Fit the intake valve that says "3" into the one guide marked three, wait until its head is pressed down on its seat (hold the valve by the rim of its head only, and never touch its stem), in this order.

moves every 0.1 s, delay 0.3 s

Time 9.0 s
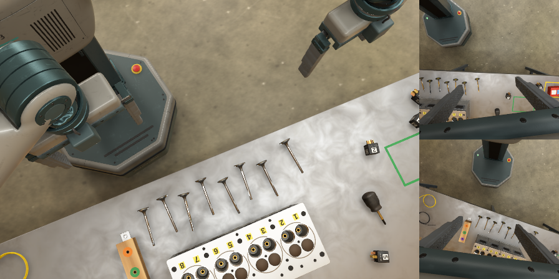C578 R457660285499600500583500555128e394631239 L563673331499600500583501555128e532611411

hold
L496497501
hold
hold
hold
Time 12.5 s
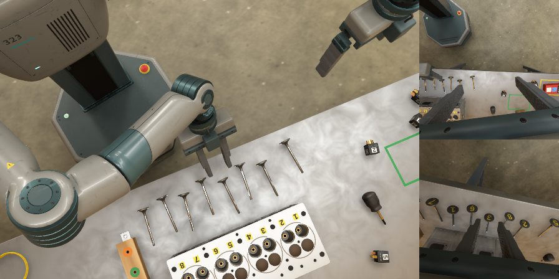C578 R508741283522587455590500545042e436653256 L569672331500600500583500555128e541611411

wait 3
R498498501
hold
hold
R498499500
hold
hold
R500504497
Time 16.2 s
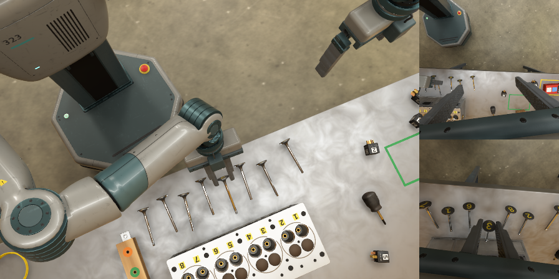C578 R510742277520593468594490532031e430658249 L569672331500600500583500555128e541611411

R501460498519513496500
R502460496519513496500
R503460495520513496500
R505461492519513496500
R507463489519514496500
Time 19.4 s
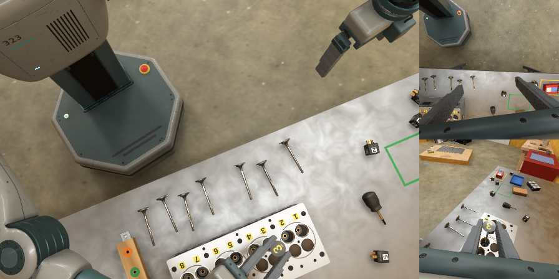C578 R537703238559561552566500425031e421675240 L569672331500600500583500555128e541611412

hold
hold
R498502502
R498507502
R498513502501500501500
R498517501
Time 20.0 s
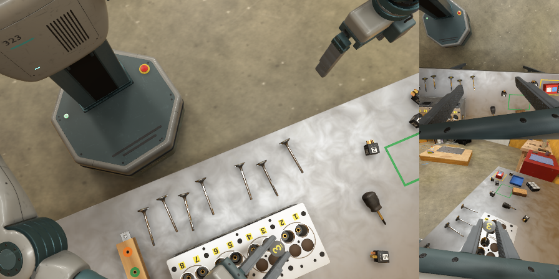C578 R537703238560561552566500425031e420675239 L569672331500600500583500555128e541611412

R499518501
R498518501
R498513501
R498508501
R498503501
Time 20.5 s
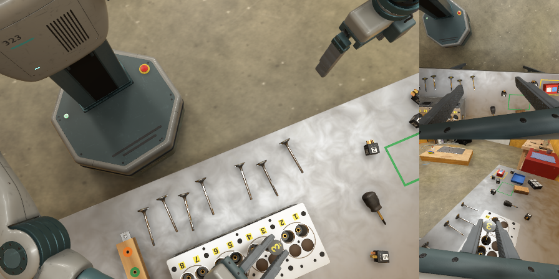C578 R537708238559561553566501425031e421679240 L569672331500600500583500555128e541611412

hold
hold
hold
R498501500
R497503500
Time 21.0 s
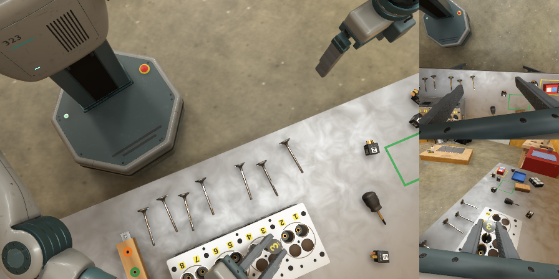C578 R537713239559561553566501425031e420681240 L569672331500600500583500555128e541611412

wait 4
R498499501
hold
R499501501
R499503501
R498505501
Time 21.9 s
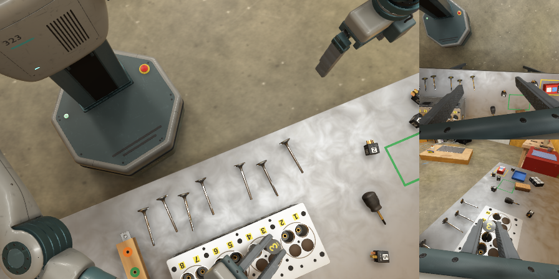C578 R537714238559561553566501425031e420682239 L569672331500600500583500555128e541611412

R498506500
R498506500
R498506500
R498506501
R498506501
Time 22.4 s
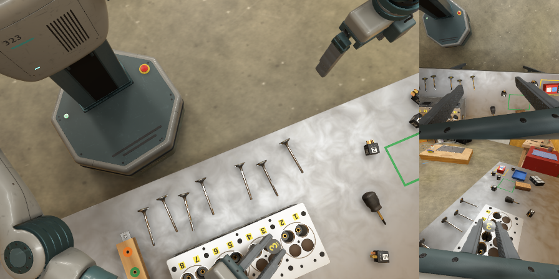C578 R537716238559561553566501425031e420683240 L569672331500600500583500555128e541611412

R498506501
R498506501
R498506501
R498506501
R498506501
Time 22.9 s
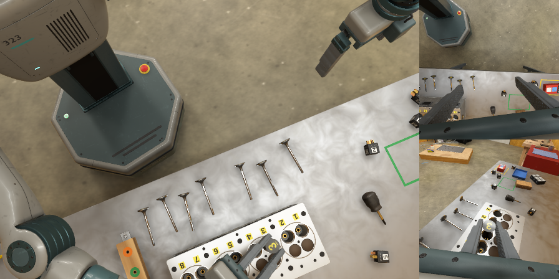C578 R537719238559561553566501425031e420684240 L569672331500600500583500555128e541611412

R498506500
R498506500
R498505501
R498505501
R498506501
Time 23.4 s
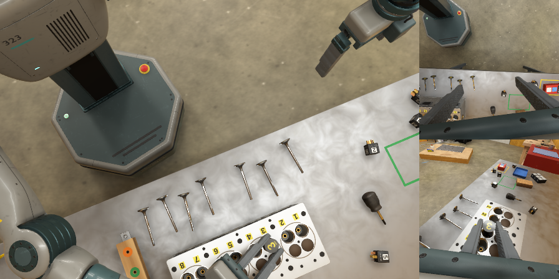C578 R537722238559561553566501425031e420686240 L569672331500600500583500555128e541611412

R498506501
R498504501
hold
hold
hold
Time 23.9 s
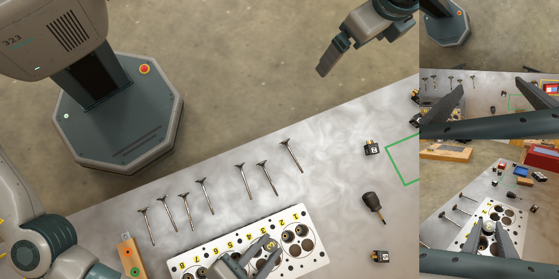C578 R537725238559561553566501425031e420688240 L569672331500600500583500555128e541611412

R498499501500500500515
hold
hold
hold
R498497500
R498492500
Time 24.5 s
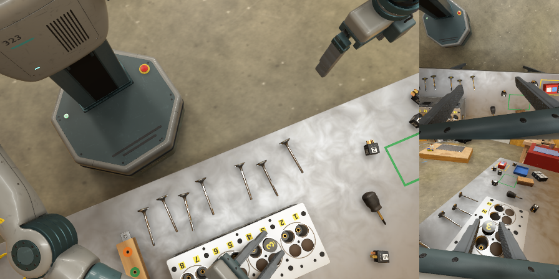C578 R537726238559561553566501425046e421688241 L569672331500600500583500555128e541611412

R498486501
R498485501
R497487501
hold
hold
hold
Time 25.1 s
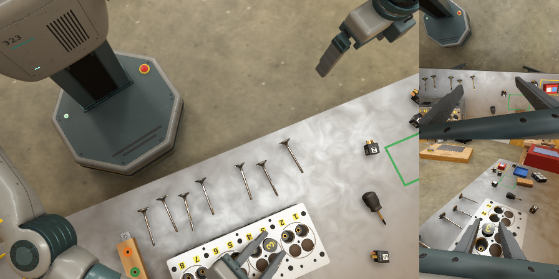C578 R537723238559561553566501425046e421687240 L569672331500600500583500555128e541611412

R499498501500500500460
R499498501500500500460
R498498501500500500460
hold
hold
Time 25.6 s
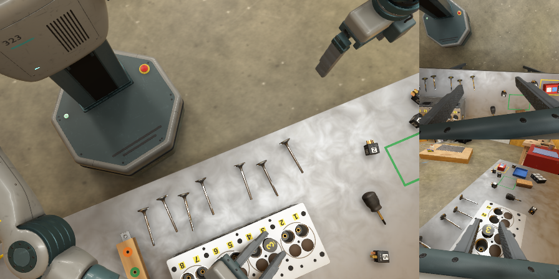C578 R537721238559561553566501425040e420686240 L569672331500600500583500555128e541611412

hold
hold
R498500501
R498503501
R498505501
R498506501
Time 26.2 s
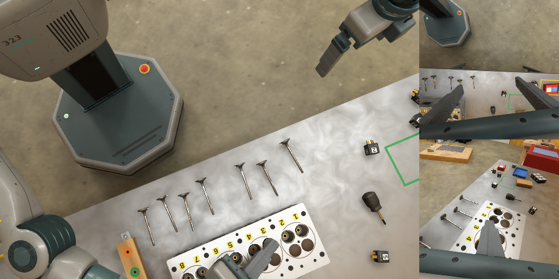C578 R537721238559561553566501425000e420686240 L569672331500600500583500555128e541611412

R498506501
R498506501
R498507501
R498507501
R498507501
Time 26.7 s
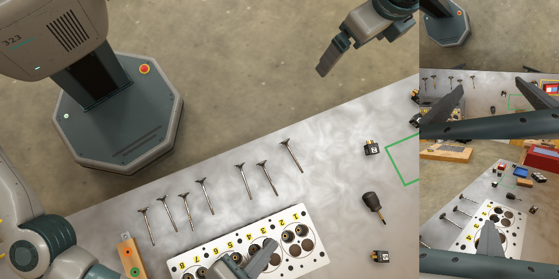C578 R537723238559561553566501425000e420687240 L569672331500600500583500555128e541611412

R498508500
R498510500
R498510500
R498510501
R498511501
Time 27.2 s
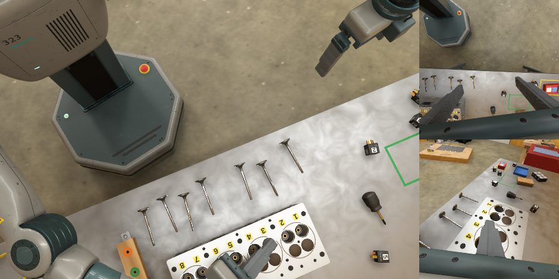C578 R537725238559561553566501425000e421688241 L569672331500600500583500555128e541611412

R498499500500500500500
hold
hold
R498499501499500501500
hold
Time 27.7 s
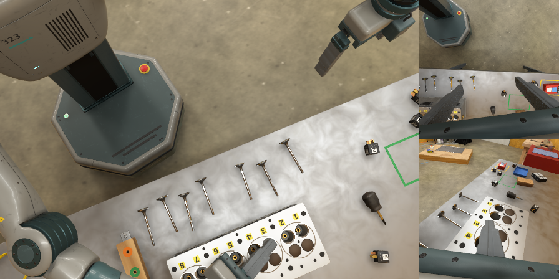C578 R537726238560560553566501425000e421689241 L569672331500600500583500555128e541611411

hold
R497489500499500501540
R496477499500500501540
R492461495500500500540
R486450491500500500533
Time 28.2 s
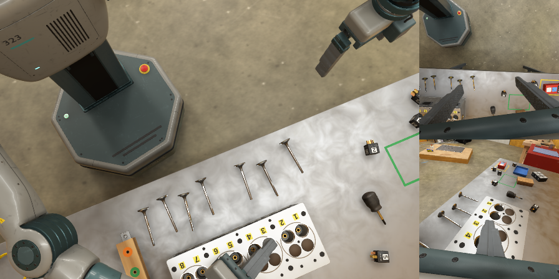C578 R537726238559560553566501425000e420689240 L569672331500600500583500555128e541611412

R481445486
R479448485
R481459486
R486471490
R492484495
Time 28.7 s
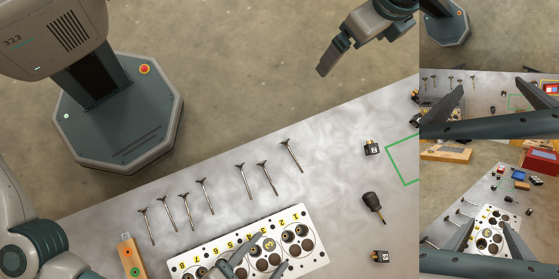C578 R535713236559561553566501425070e418680238 L569672331500600500583500555128e541611412

R495492498
hold
hold
hold
hold
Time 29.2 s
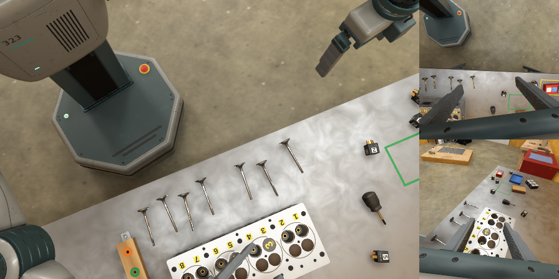C578 R529700231559561553566501425070e415674236 L569672331500600500583500555128e541611412

hold
hold
hold
hold
hold
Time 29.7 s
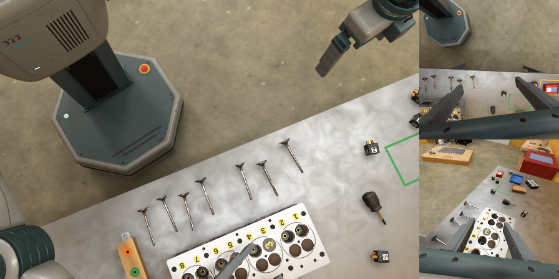C578 R529699231559561553566501425070e415674236 L569672331500600500583500555128e541611412

hold
hold
hold
hold
hold
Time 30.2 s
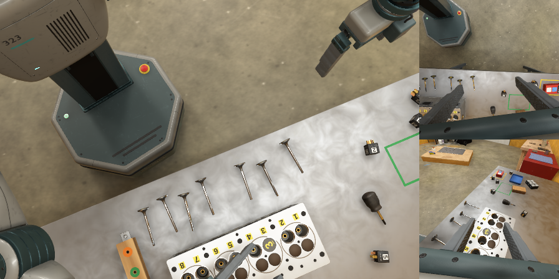C578 R529699231559561553566501425070e415674236 L569672331500600500583500555128e541611412

hold
hold
hold
hold
hold
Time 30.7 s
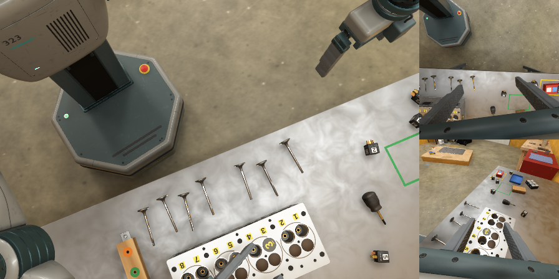C578 R529699231559561553566501425070e415674236 L569672331500600500583500555128e541611412

done
